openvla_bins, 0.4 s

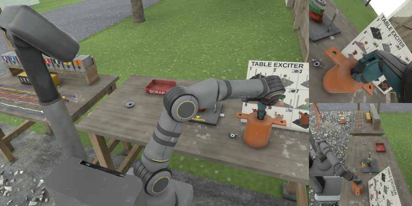R 436 46 877, 13 83 54, 42 -54 73, 20, tips 12 22 104, 20 54 105, 5 55 105. Base. Camera 1532, -13 -83 -54

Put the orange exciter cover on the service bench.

128 130 129 128 128 128 62 127 116 131 129 135 130 128 134 130 128 128 128
